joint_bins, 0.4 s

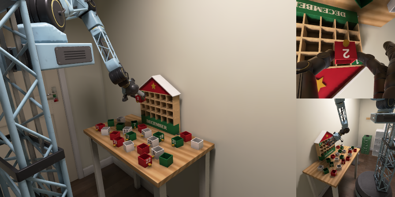R joints -36 70 -27 128 -4 -62 -50, 676 88 256, 75 11 -66, -5 99 10, 45, tips 0 -36 176, 30 95 176, 0 32 178, -30 95 177. Torso joints 854. Camera -294 -697 562, 78 57 -25, 57 -82 -7

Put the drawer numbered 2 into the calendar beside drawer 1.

129 125 126 116 124 142 128 51 128 128 128 128 128 128 128 128 128 128 128 128 128
